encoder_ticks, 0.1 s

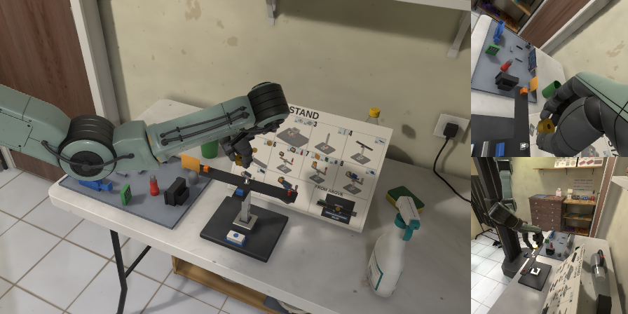R joints 49 49 58 43 -108 -104, 600 -404 247, 20 -6 -98, 45 89 3, 21, tips 19 33 148, 31 72 149, 8 73 150, -13 52 67. Torso joints 673. Camera -86 -783 862, 68 39 -62, 51 -86 2
2610,2604,2706,2532,822,869,21,19,33,148,31,72,149,8,73,150,-13,52,67,673

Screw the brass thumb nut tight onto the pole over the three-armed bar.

2628,2624,2637,2522,854,830,6,21,50,143,29,63,147,8,65,146,-13,52,67,673
